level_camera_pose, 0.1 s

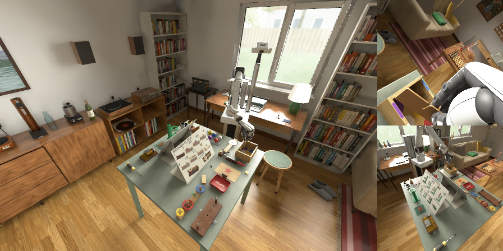R 508 904 1123, -4 98 -20, 93 -4 -37, 0, tips 20 57 176, 34 74 178, 8 76 177, -15 61 80, -31 60 72. Base. Camera 1064, -1 56 83, 100 1 0
R627726531496598480593496463000t500500500i500500500m500500500r500500500l500500500 B500500500

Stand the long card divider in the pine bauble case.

R631727526497598480593495463000t504522491i497488495m499489494l501499500
